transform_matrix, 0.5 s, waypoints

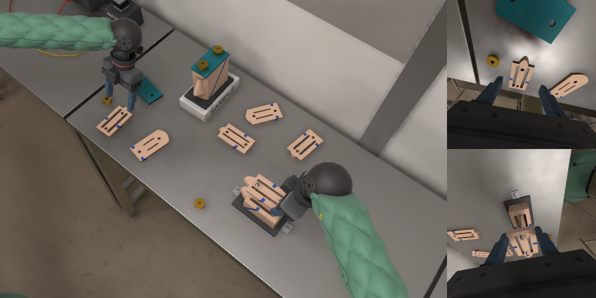R 703 -220 995, -1 33 -94, -100 -1 0, 55. L 679 342 932, -38 -3 -93, 6 -100 0, 75. Camera 331 -326 1879, 38 30 -87, 64 -77 2
right matrix: 0.011 -1.000 -0.006 0.703 -0.944 -0.012 0.331 -0.220 -0.331 0.002 -0.944 0.995; gripper: 0.055
left matrix: 0.925 0.063 -0.376 0.679 0.058 -0.998 -0.026 0.342 -0.377 0.002 -0.926 0.932; gripper: 0.075

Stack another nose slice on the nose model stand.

right matrix: 0.008 -1.000 -0.003 0.704 -0.923 -0.009 0.384 -0.221 -0.384 0.000 -0.923 0.940; gripper: 0.045
left matrix: 0.927 0.054 -0.372 0.679 0.052 -0.999 -0.016 0.342 -0.372 -0.004 -0.928 0.889
